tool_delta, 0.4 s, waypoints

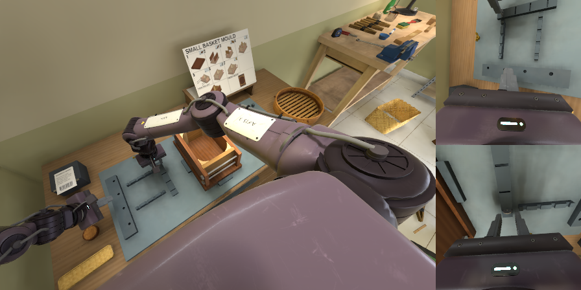R -290 701 367, -10 98 14, -82 0 -58, 29. L -419 642 178, 12 82 56, 52 43 -74, 0. Base. Head -35 56. Camera 778, 0 83 56, 100 0 0

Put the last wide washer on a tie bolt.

R505498535 L500500500500500500501 B500500500 E501500
